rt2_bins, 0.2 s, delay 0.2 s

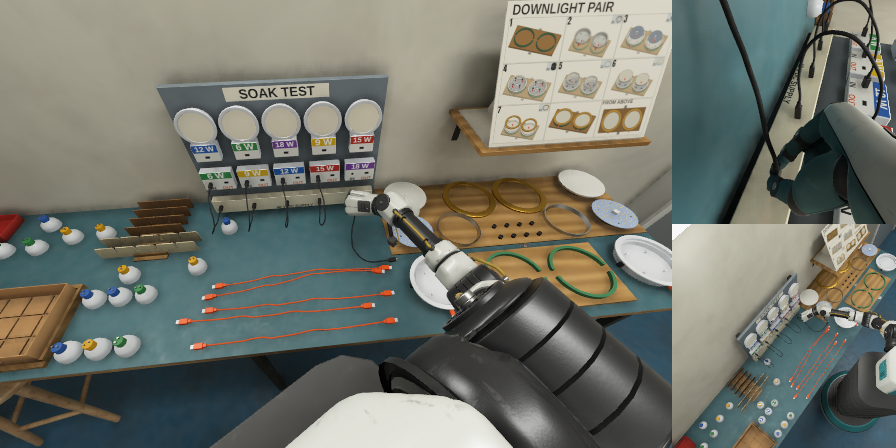R 544 -477 56, 72 -40 -56, 50 87 2, 0, tips 15 37 124, 16 59 126, 7 45 63, -10 43 57, -22 42 51. Base. Head -36 50. Camera 54 -51 717, 52 -38 -77, -59 -81 0

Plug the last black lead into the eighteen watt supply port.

0 128 128 128 128 128 128 255 128 128 128 128 128 128 128 128 128 128 128 128 128 128 128 128 128 128 128 128
